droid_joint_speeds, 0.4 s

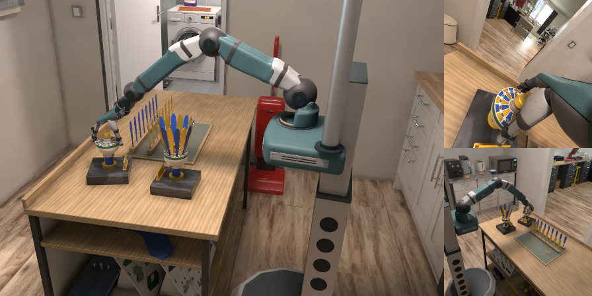R joints -4 58 73 12 8, 772 67 153, 0 8 -100, 100 -4 0, 96, tips 15 -12 123, 24 106 124, 6 106 126. Torso joints 730. Base. Camera -47 1398 882, 23 -86 -45, -96 -27 3

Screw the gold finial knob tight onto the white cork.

[0.00, 0.02, -0.01, 0.00, 0.00, 0.04, 0.000, 0.018, 0.002, 0.000, -0.017, 0.004, 0.000, -0.018, -0.002, 0.000, 0.000, 0.000, 0.000]
